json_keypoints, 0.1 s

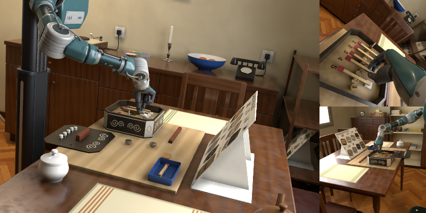R 502 -30 862, 1 3 -100, -13 99 3, 3, tips 14 37 124, 24 55 125, 7 55 126, -10 43 56, -22 41 51. Base. Camera 1114 -1374 1321, -35 89 -28, 91 40 13
{"arm": {"points": [500.5, -33.2, 981.7, 503.3, -41.0, 861.4, 500.4, -18.6, 862.0], "thumb": [14.5, 37.1, 124.3], "index": [24.2, 54.7, 125.1], "middle": [7.0, 54.7, 125.5], "ring": [-10.1, 42.7, 55.7], "little": [-21.7, 41.4, 51.3]}, "base": [0.0, 0.0, 0.000]}

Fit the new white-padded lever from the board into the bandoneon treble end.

{"arm": {"points": [500.7, -32.7, 977.6, 503.3, -38.7, 857.4, 500.7, -18.9, 858.0], "thumb": [16.0, 56.1, 117.3], "index": [21.7, 46.2, 122.3], "middle": [5.3, 45.2, 120.9], "ring": [-10.4, 42.1, 56.0], "little": [-21.0, 40.6, 52.2]}, "base": [0.1, -0.1, 0.000]}
